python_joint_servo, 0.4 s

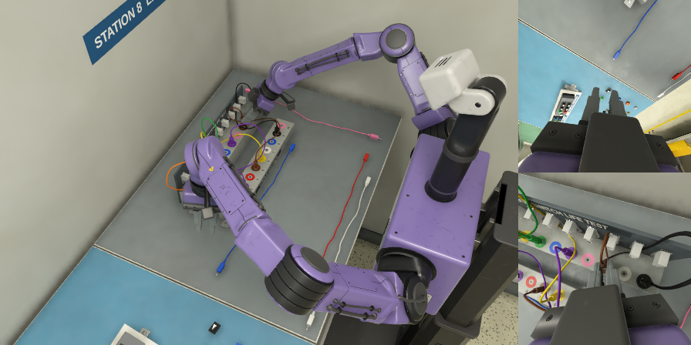R joints 131 40 30 88 -39 -35 -2, 658 -261 99, 50 28 -82, 50 -87 1, 11. L joints 143 33 46 91 -21 -109 4, 520 237 232, 1 18 -98, -93 -35 -7, 21. Torso joints 700. Base. Camera 149 740 1149, 27 -59 -76, -91 -42 0
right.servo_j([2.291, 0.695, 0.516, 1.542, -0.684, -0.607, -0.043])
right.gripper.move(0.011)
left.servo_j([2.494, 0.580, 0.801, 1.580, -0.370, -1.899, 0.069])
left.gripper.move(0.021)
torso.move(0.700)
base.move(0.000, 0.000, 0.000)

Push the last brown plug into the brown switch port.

right.servo_j([2.282, 0.689, 0.521, 1.530, -0.678, -0.608, -0.048])
right.gripper.move(0.000)
left.servo_j([2.495, 0.580, 0.801, 1.582, -0.370, -1.899, 0.070])
